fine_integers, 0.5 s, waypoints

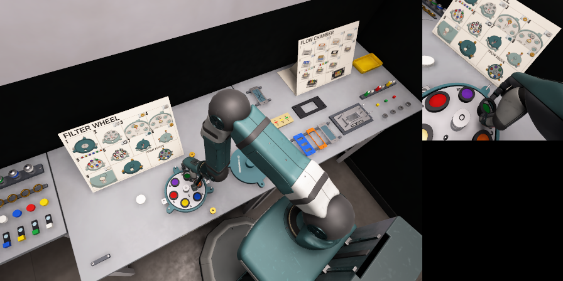R 479 87 904, 1 19 -98, 100 -10 -1, 22, tips 15 21 124, 15 70 125, 7 44 66. Base. Camera 178 338 1943, 31 -37 -88, -65 -75 9
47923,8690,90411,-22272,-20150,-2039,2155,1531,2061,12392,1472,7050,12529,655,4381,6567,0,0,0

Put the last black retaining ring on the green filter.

48153,8632,88973,-22262,-20149,-2048,685,1537,2529,12314,1523,6601,12446,655,4381,6626,0,0,-3
